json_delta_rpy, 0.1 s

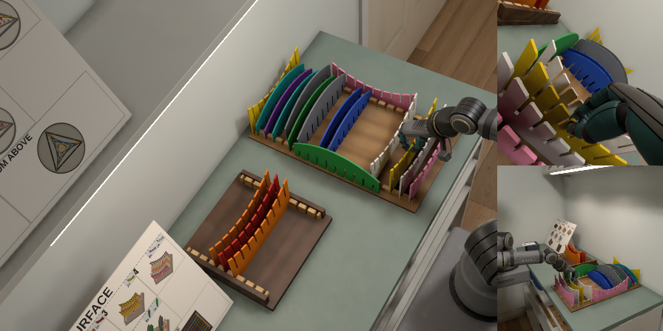R 355 -266 75, 5 0 -100, 100 0 5, 0, tips 13 34 104, 17 46 106, 4 46 105. Base. Camera 10 623 1453, 40 -40 -83, -83 -55 -14

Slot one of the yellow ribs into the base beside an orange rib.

{"arm": {"position": {"x": 0.0, "y": 0.0, "z": 8.4}, "rotation": {"roll": -0.7, "pitch": 0.0, "yaw": 0.0}}}
